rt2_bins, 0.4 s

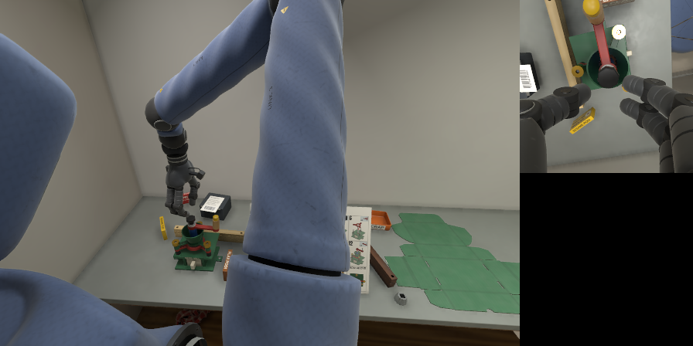R 623 139 265, 1 0 -100, -99 16 -1, 35, tips 0 -30 176, 15 28 178, -15 28 178. Base. Camera 10 -239 798, 84 16 -51, 19 -98 -1

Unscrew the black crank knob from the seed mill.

0 127 123 105 128 128 128 195 128 128 128 128 128 128 128 128 128 128 128 128
